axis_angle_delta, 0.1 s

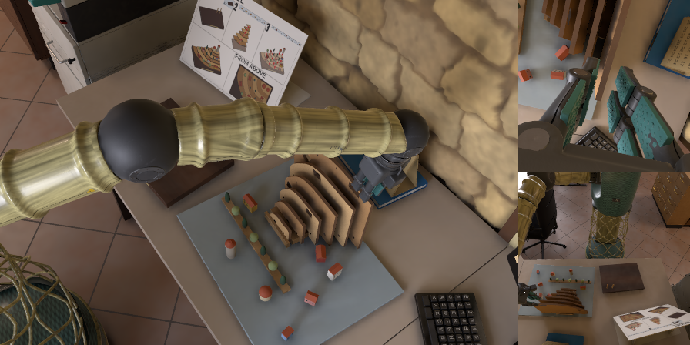R 970 -441 256, 0 20 -98, 100 0 0, 22. Base. Camera 427 -887 1217, 30 51 -81, 86 -52 0

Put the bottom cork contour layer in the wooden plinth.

position: 0.2 0.1 -1.3; rotation: 0.29 -0.96 0.00 0.7
